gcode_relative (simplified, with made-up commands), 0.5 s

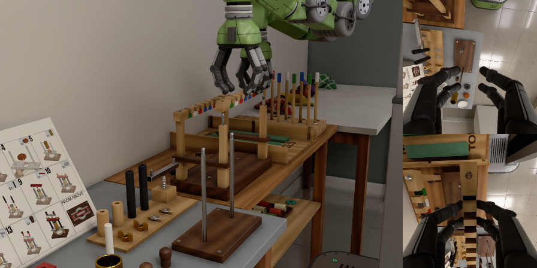R 315 336 1041, 5 -3 -100, -100 0 -5, 17, tips 19 -17 146, 18 16 146, -18 17 146, -18 -17 146. L 179 739 1117, -1 0 -100, -100 -8 0, 34, tips 18 25 146, 18 -25 146, -18 -25 146, -18 25 146. Base. Camera -275 1704 1301, 48 -84 -26, -87 -49 -2

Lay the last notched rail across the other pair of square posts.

T1 G91 G1 X-3.1 Y0.2 Z-9.2 A-0.1 B-0.2 C0.0 S2.4
T2 G91 G1 X0.0 Y0.0 Z0.0 A0.0 B0.0 C0.0 S33.8
